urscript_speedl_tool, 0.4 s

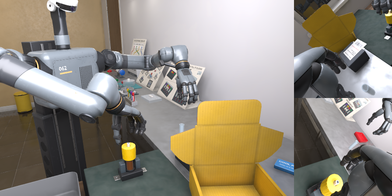R -82 337 643, 0 100 0, 57 0 82, 66, tips 17 6 124, 27 88 125, 6 88 125, -16 88 121. L 155 293 889, 0 100 1, -23 -1 97, 56, tips 17 -11 124, 27 -83 125, 6 -83 124, -16 -83 121. Base. Camera 496, -1 30 95, 100 4 0

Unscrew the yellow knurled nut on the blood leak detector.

speedl(in_tool([-0.003, -0.002, 0.031, 0.00, 0.00, 0.00]), a=5) # right
rq_move(79) # right
set_thumb([0.000, 0.000, 0.000]) # right
set_index([0.000, 0.000, 0.000]) # right
set_middle([0.000, 0.000, 0.000]) # right
set_ring([0.000, 0.000, 0.000]) # right
speedl(in_tool([0.000, 0.000, 0.000, 0.00, 0.00, 0.00]), a=5) # left
rq_move(107) # left
set_thumb([0.000, 0.000, 0.000]) # left
set_index([0.000, 0.000, 0.000]) # left
set_middle([0.000, 0.000, 0.000]) # left
set_ring([0.000, 0.000, 0.000]) # left
set_base([0.000, 0.000, 0.000])
